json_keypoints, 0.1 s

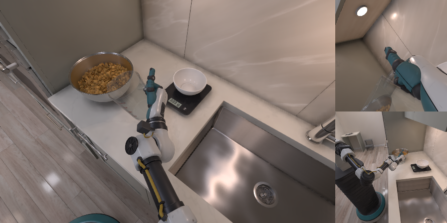R 507 -408 1128, 80 59 -6, 57 -74 36, 0, tips 65 95 79, 22 46 62, 5 47 60, -12 46 58, -29 47 66. Camera 91 -436 1550, 58 -10 -81, -12 -99 4
{"arm": {"points": [410.5, -479.4, 1135.2, 501.1, -400.7, 1124.9, 512.5, -415.5, 1132.1], "thumb": [64.9, 95.5, 79.2], "index": [22.3, 46.1, 62.1], "middle": [4.9, 47.3, 60.1], "ring": [-12.0, 46.0, 57.9], "little": [-29.3, 47.2, 66.3]}}

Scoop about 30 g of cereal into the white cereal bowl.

{"arm": {"points": [447.3, -468.9, 1176.2, 533.0, -387.8, 1152.5, 545.0, -399.7, 1163.1], "thumb": [64.0, 95.7, 79.6], "index": [22.8, 46.9, 59.6], "middle": [4.9, 48.7, 57.7], "ring": [-12.5, 47.2, 56.3], "little": [-29.3, 47.1, 65.7]}}
